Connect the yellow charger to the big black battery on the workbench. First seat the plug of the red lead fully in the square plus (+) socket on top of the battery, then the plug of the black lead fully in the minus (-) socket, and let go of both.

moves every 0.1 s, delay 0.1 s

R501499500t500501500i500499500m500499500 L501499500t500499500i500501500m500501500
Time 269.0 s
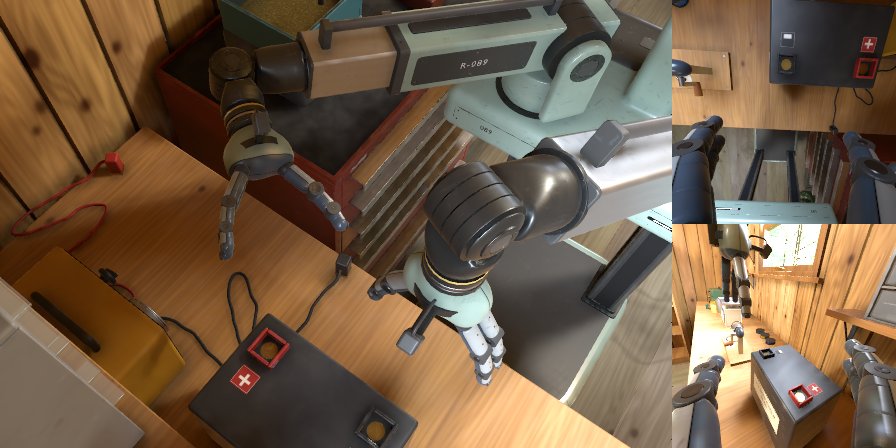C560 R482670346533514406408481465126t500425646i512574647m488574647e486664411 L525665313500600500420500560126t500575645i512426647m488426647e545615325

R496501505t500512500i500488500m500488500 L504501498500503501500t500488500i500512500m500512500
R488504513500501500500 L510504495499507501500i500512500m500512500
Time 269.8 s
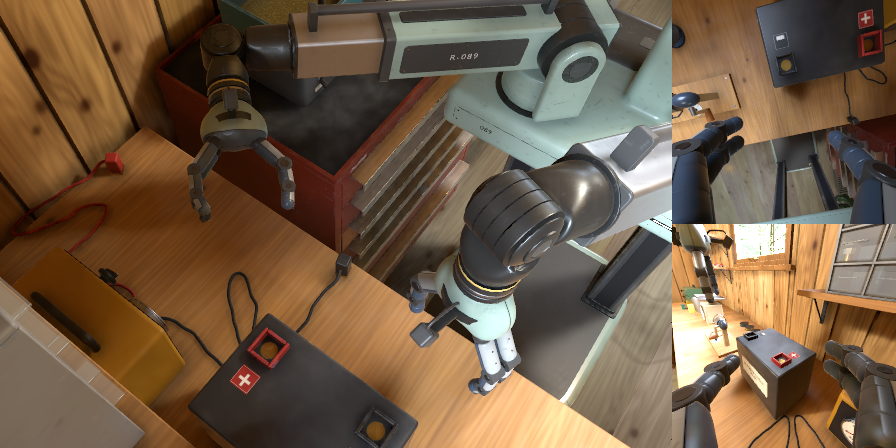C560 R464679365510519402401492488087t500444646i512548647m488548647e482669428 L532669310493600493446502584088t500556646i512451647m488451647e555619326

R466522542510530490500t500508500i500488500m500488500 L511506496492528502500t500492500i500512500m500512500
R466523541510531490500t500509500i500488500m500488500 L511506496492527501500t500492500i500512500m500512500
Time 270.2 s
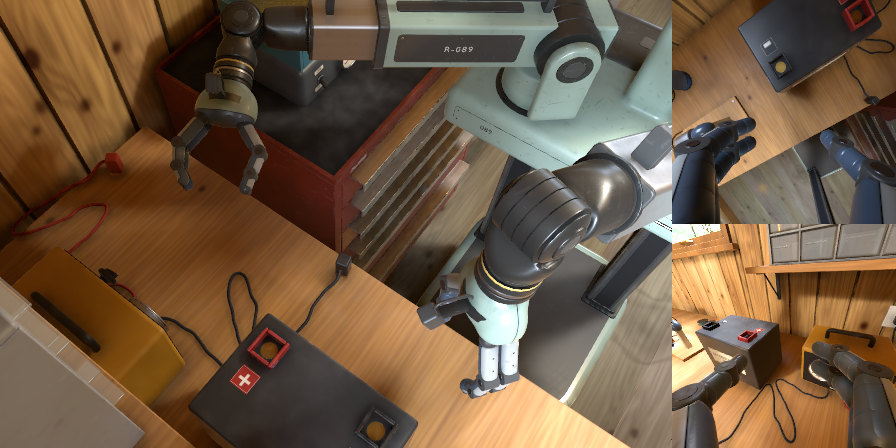C560 R451687379479531407403504523065t500454646i512536647m488536647e489670437 L535672308488598486475510596066t500547646i512464647m488464647e561622329

R467525538510531489500t500509500 L510507497490527500500t500491500i500503500m500503500
R467525538510531489500t500500499i500499500m500499500 L510507497490527500500t500494500i500501500m500501500
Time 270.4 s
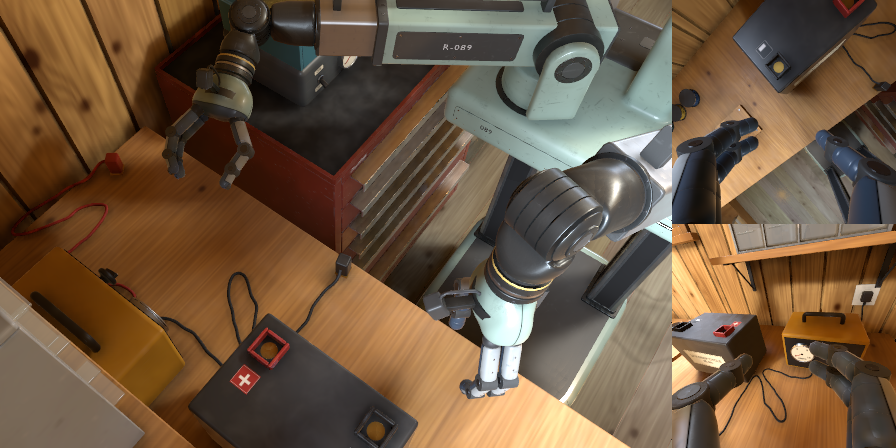C560 R446690384469536412407507536060t500458646i512535647m488535647e490670438 L536673308487598484487514598061t500542646i512464647m488464647e562623330

R467526537511531490500t500507499i500492499m500492499 L510508497490527499500t500493499i500507499m500507499
R467527537511531490500t500505500i500499500m500499500 L510508497490527498500t500495500i500501500m500501500
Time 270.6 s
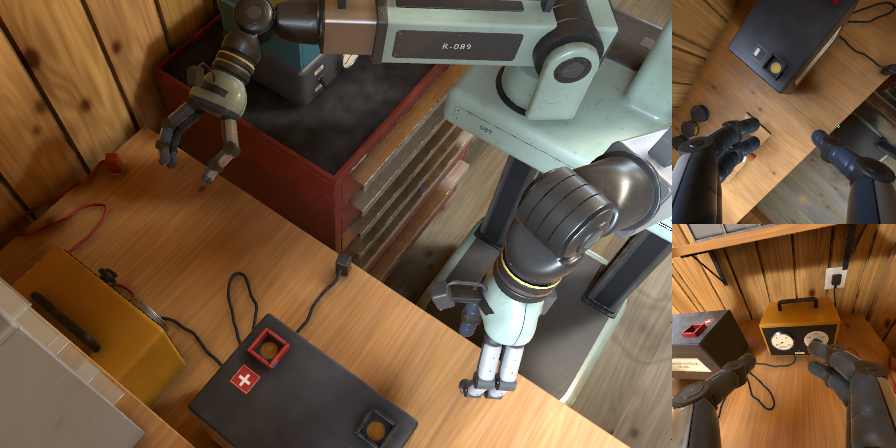C560 R440695391457543421415511552057t500460645i512534647m488534647e491670439 L538674307484597480503520598056t500539646i512466647m488466647e566625332

R466527536511531490500t500505500 L509508497489526498500t500492499i500506499m500506499
R466528535510531489500t500504500i500499500m500499500 L509508497489526497500t500498500i500498500m500498500
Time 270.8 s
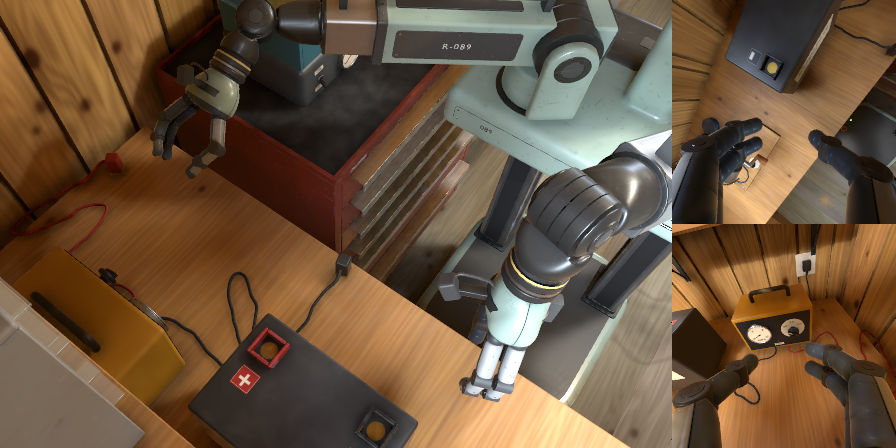C560 R434700397446551433427512567050t500464645i512531646m488531646e492670439 L539676307482596477518526595049t500535645i512468646m488468646e568627333

R465529534510531489500t500501500i500502500m500502500 L509509497489526497500
R465529533510531489500 L509509497488526496500
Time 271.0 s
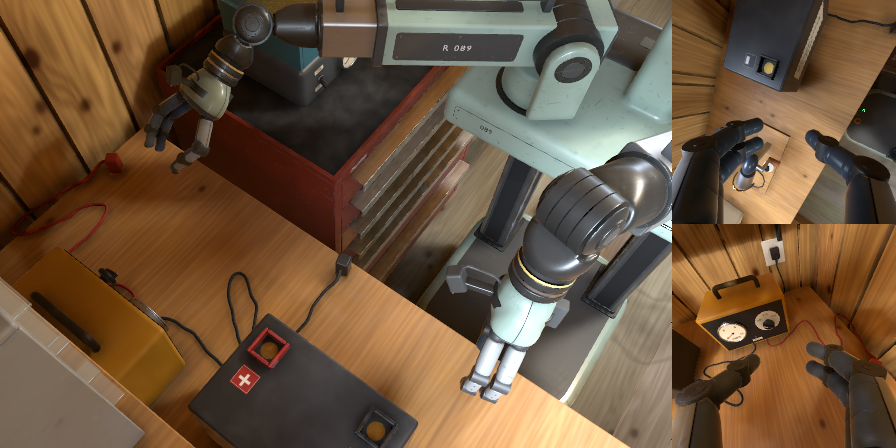C560 R428705404439558446441512580049t500466645i512531646m488531646e491671438 L541677306480594474533532589046t500532645i512469646m488469646e571629335

R464530533511531490500 L509509497488526496500
R463531533511531490500 L509509497488525496500t500501500
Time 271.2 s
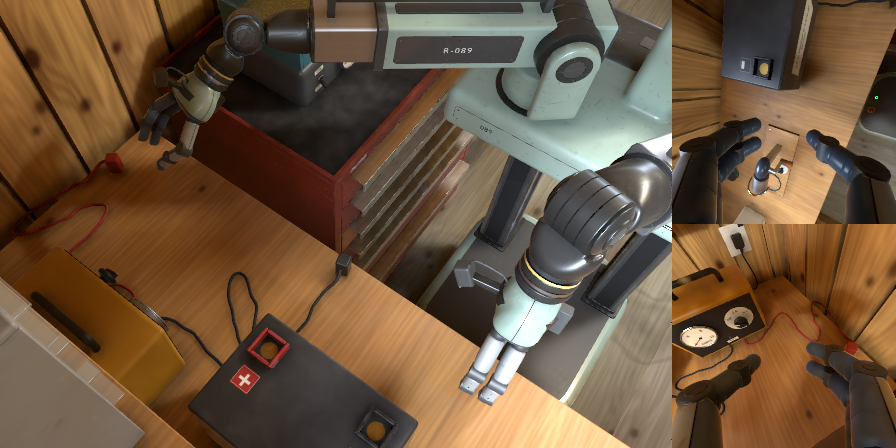C560 R420712412434567465461510592050t500466645i512533646m488533646e485672435 L542679306477593470550538578049t500533645i512467646m488467646e575633337

R460534533510529490500 L509509498488525495500
R457537534509526491500 L509509498487525495500
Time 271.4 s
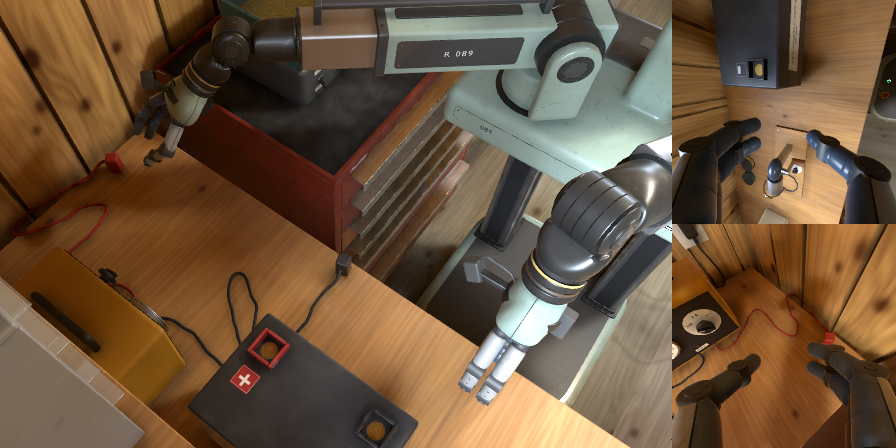C560 R414718418433572481478506597050t500466645i512533646m488533646e479674432 L544681305475591467562541567050t500534645i512467646m488467646e578635338

R458538533507520493500 L508509498487525494500
R461535529505514495500 L508510498487524494500
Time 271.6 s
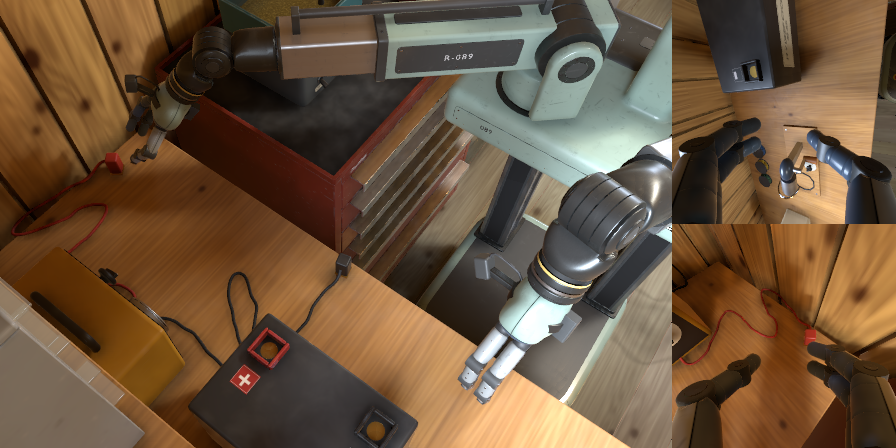C560 R408723422435575490488503599050t500466645i512533646m488533646e475676431 L545682305473590465570543557050t500534645i512467646m488467646e579636339

R468529523 L508511498487522494500
R476521516 L509511498488520494500
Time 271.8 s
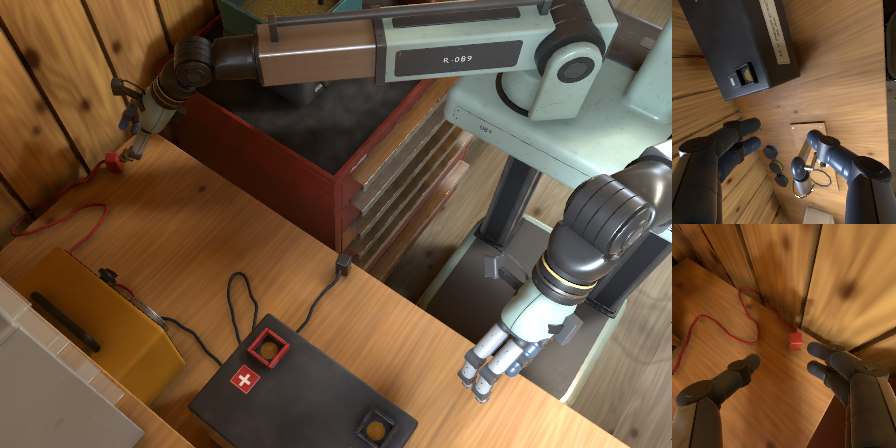C560 R401729428436577497496501600050t500466645i512533646m488533646e467680431 L546684305471588462579544543050t500534645i512467646m488467646e582639341

R485514510 L509512498490516495500
R492507505 L509513498493511496500
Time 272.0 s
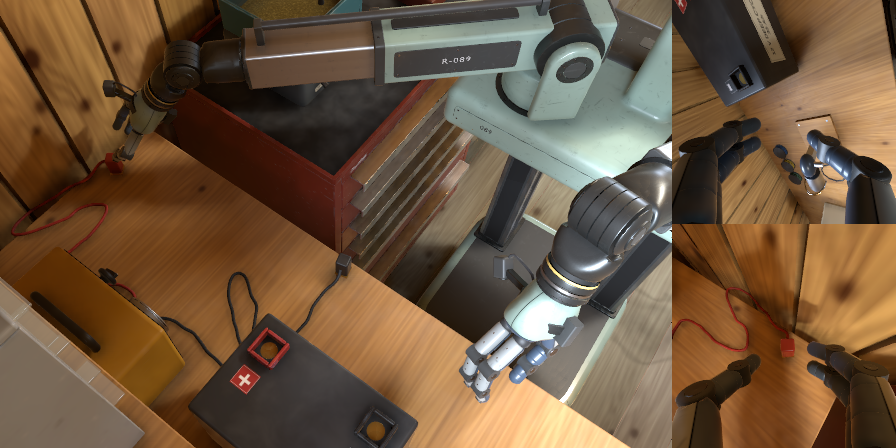C560 R397733430437577498497500600050t500466645i512533646m488533646e462683433 L547686305470586459585544530050t500534645i512467646m488467646e584642342

L507511498496507498500
hold
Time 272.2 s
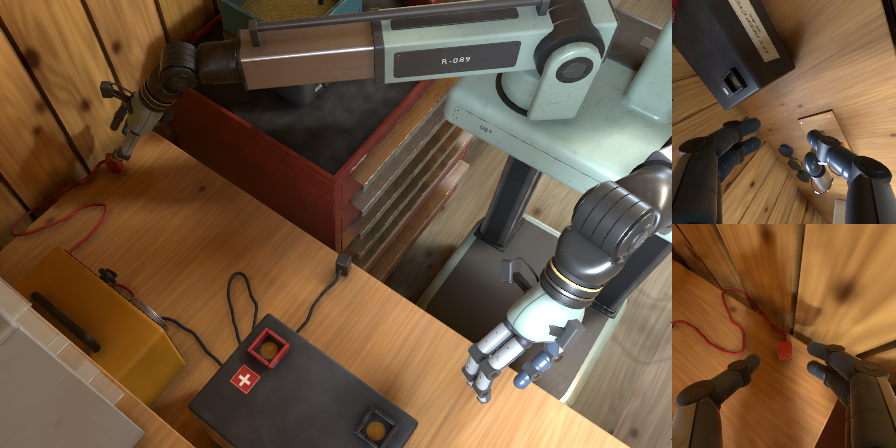C560 R396734431437577498497500600050t500466645i512533646m488533646e460685434 L549688304469585458587543523050t500534645i512467646m488467646e586644343

hold
L501500500
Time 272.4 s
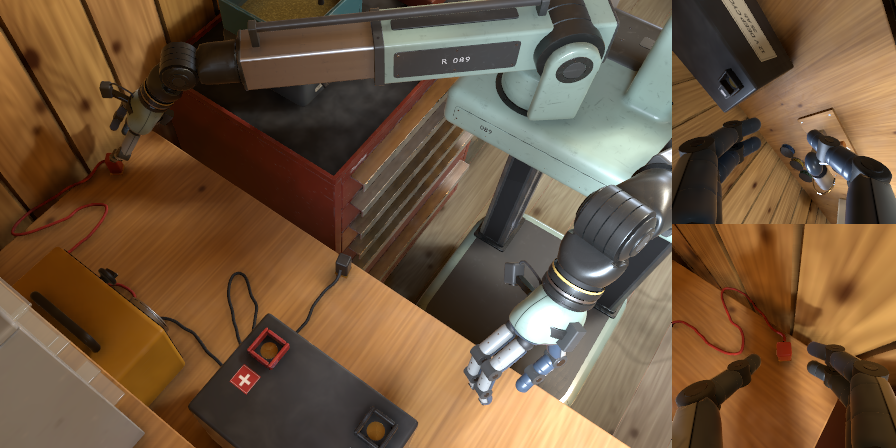C560 R396734431437577498497500600050t500466645i512533646m488533646e459685434 L549689304468585458588543521050t500534645i512467646m488467646e587646343

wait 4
R501498499 L501499499
hold
hold
hold
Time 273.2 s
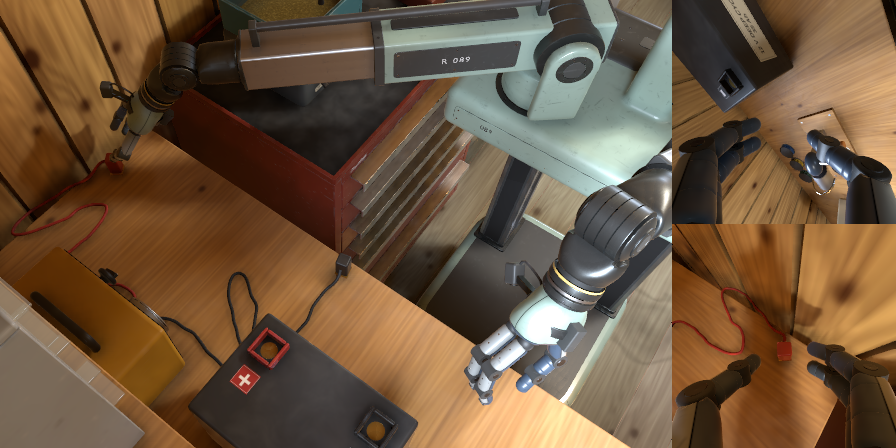C560 R396734431437577498497500600050t500466645i512533646m488533646e460685434 L549689304468585458588543521050t500534645i512467646m488467646e588646343

R498506499t500504500i500495500m500495500
R496514499
R493523499t500504500
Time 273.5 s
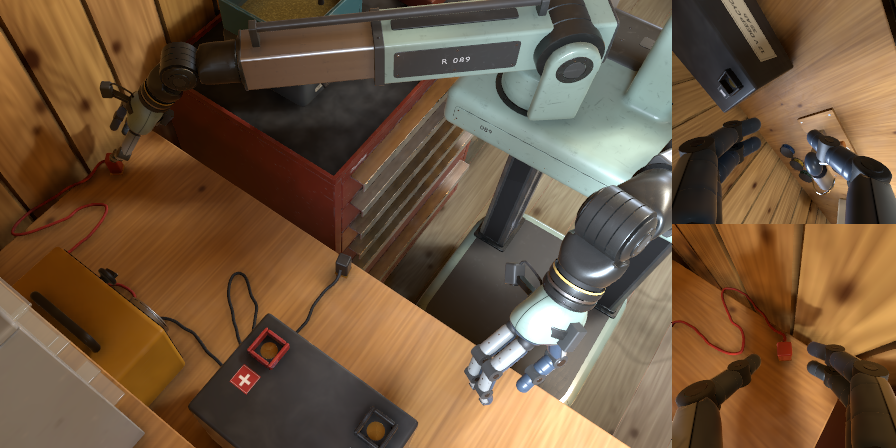C560 R396734431437577498497500600049t500466645i512533646m488533646e459685434 L549689304468585458588543521050t500534645i512467646m488467646e588646343

R490525499t500504500i500495500m500495500
R489524499t500504500
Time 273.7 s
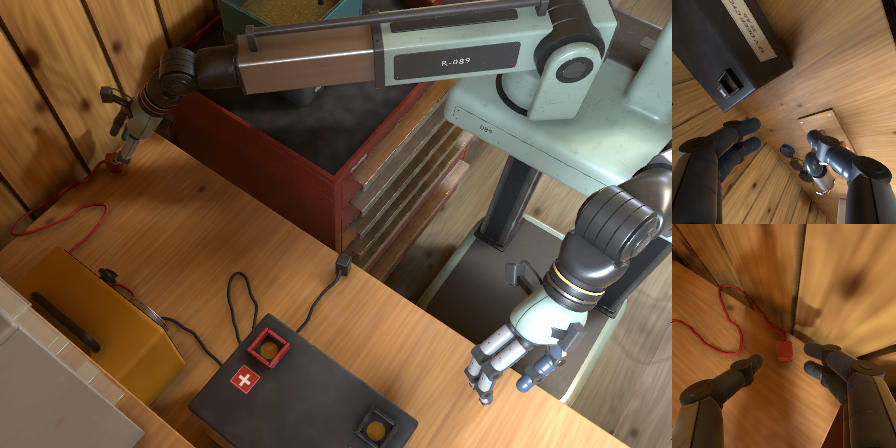C560 R394739431437577498497500600042t500470645i512529646m488529646e457690433 L549689304468585458588543521050t500534645i512467646m488467646e588646343

R489520499t500506499i500496499m500496499
R490515499t500502500i500499500m500499500
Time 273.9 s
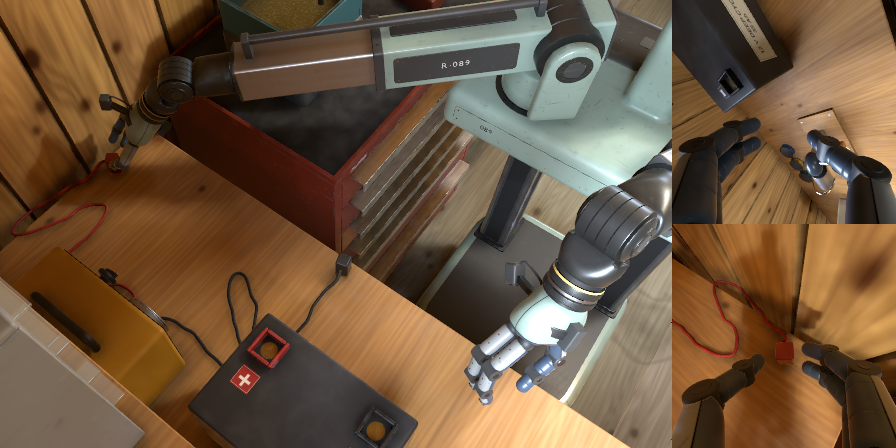C560 R392743431437577498497500600037t500472645i512526646m488526646e455694433 L549689304468585458588543521050t500534645i512467646m488467646e588646343

R492511500t500506499i500495499m500495499
Rt500500501i500500501m500500501
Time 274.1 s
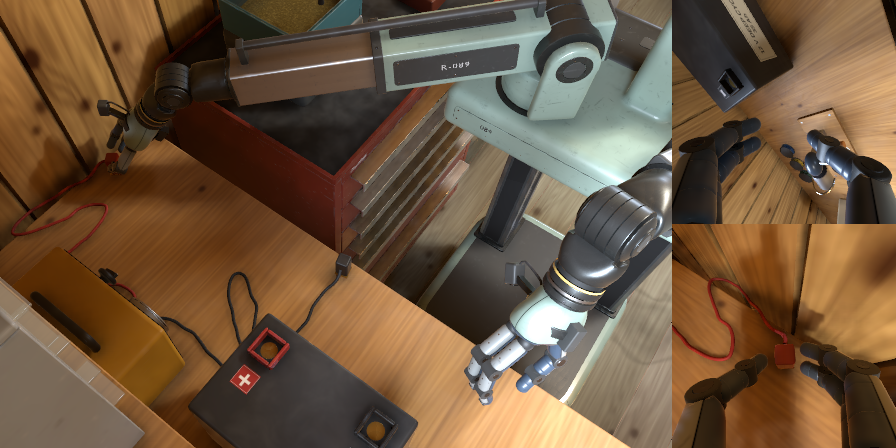C560 R390746431437577498497500600034t500474645i512525646m488525646e453696433 L549689304468585458588543521050t500534645i512467646m488467646e588646343

Rt500499501
hold
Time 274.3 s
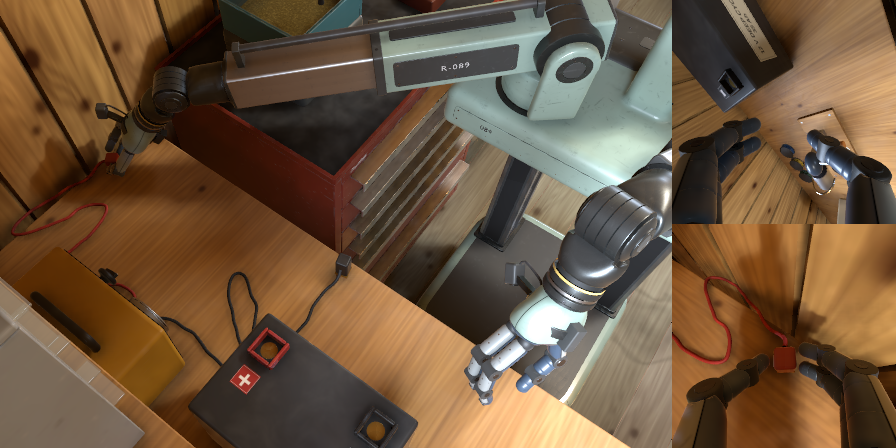C560 R389747431437577498497500600031t500476645i512524646m488524646e453696433 L549689304468585458588543521050t500534645i512467646m488467646e588646343

Ri500501500m500501500
hold
R500499499
Rt500506500i500495500m500495500
hold
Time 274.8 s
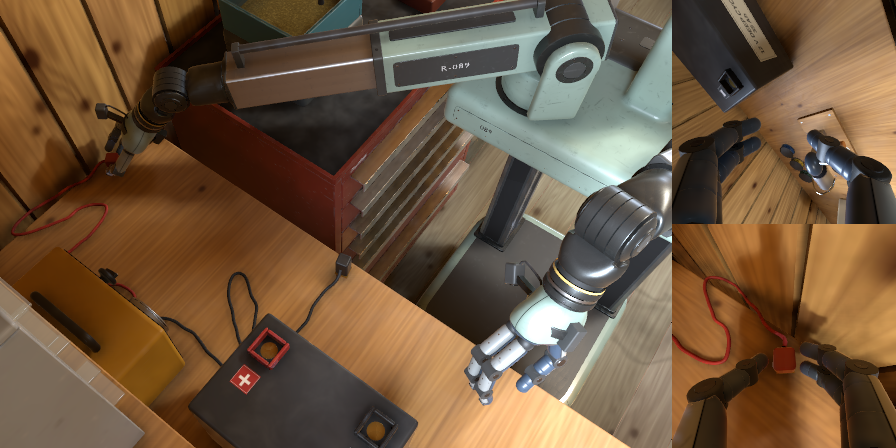C560 R389747431437577498497500600034t500474646i512525647m488525647e453696433 L549689304468585458588543521050t500534645i512467646m488467646e588646343

Rt500506500i500495500m500495500
Rt500506500i500495500m500495500
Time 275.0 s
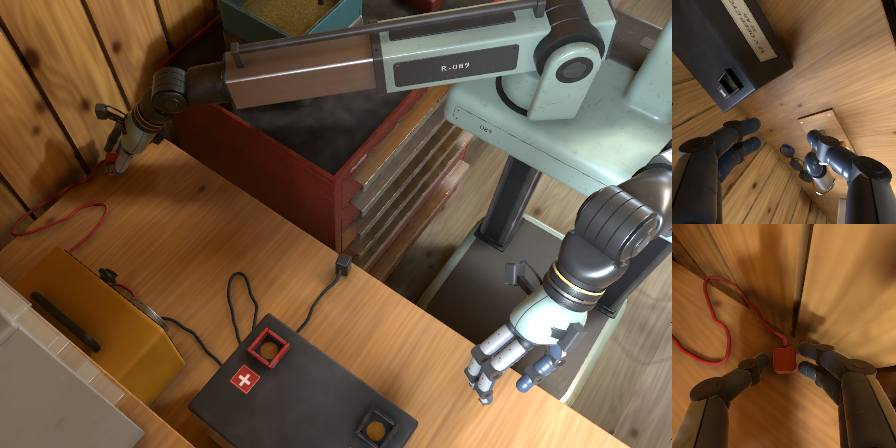C560 R389747431437577498497500600027t500478646i512522647m488522647e453696433 L549689304468585458588543521050t500534645i512467646m488467646e588646343

Ri500495500m500495500
Rt500502500i500499500m500499500
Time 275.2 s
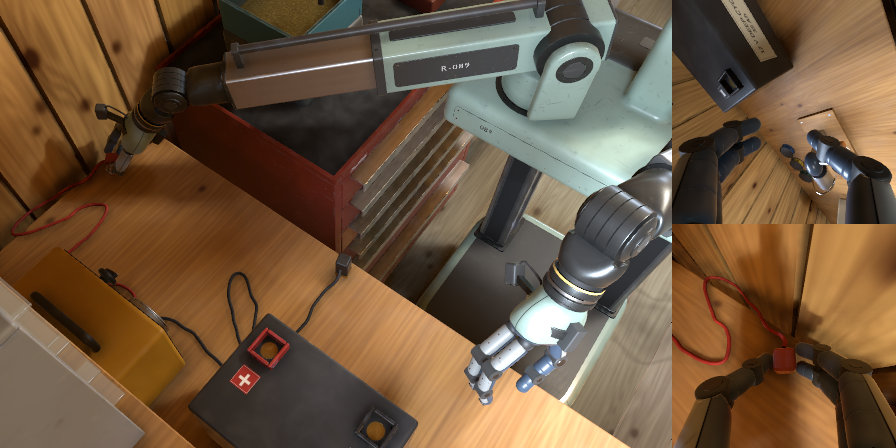C560 R389747431437577498497500600021t500481646i512519647m488519647e453696433 L549689304468585458588543521050t500534645i512467646m488467646e588646343

Rt500509496i500493497m500493497
Rt500517492i500488495m500488495
Rt500517492i500487495m500487495
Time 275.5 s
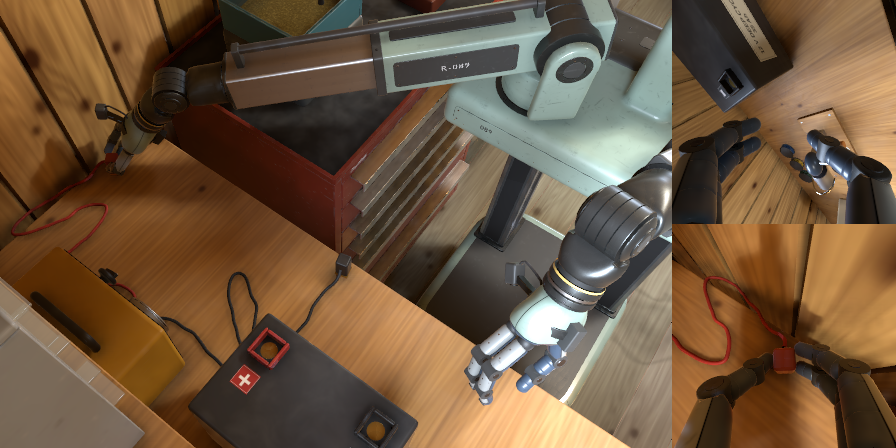C560 R389747431437577498497500600019t500482645i512519646m488519646e453696433 L549689304468585458588543521050t500534645i512467646m488467646e588646343

Rt500516493
Rt500516493i500487495m500487495
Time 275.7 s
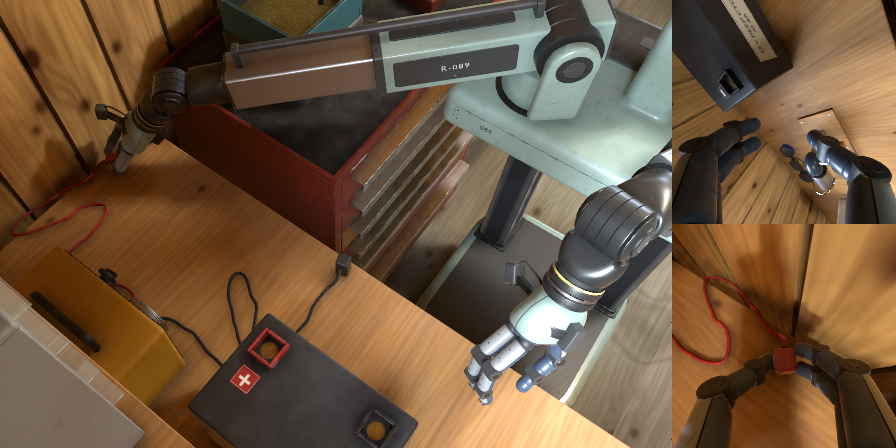C560 R389747431437577498497500600019t500483645i512519646m488519646e453696433 L549689304468585458588543521050t500534645i512467646m488467646e588646343

Ri500486495m500486495
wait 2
R504486496
R508473491
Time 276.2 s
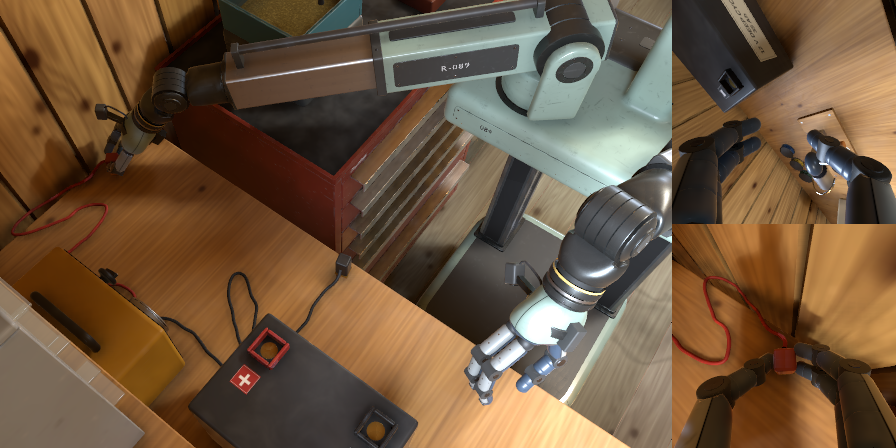C560 R389747431437577498497500600019t500483645i512519646m488519646e453696433 L549689304468585458588543521050t500534645i512467646m488467646e588646343

R516459479500499500500
R525453468500497500500
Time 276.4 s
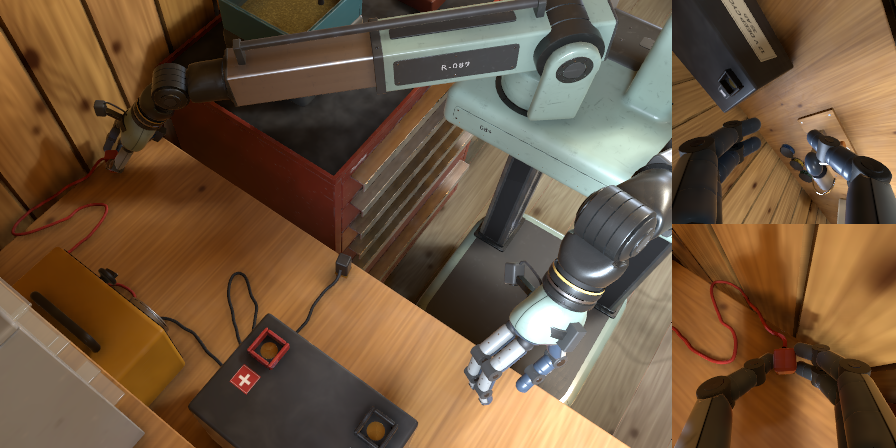C560 R391741428437577498497500600019t500483645i512519646m488519646e455691431 L549689304469585458588543521050t500534645i512467646m488467646e588646343

R533450457500494500500
R539452452500490500500
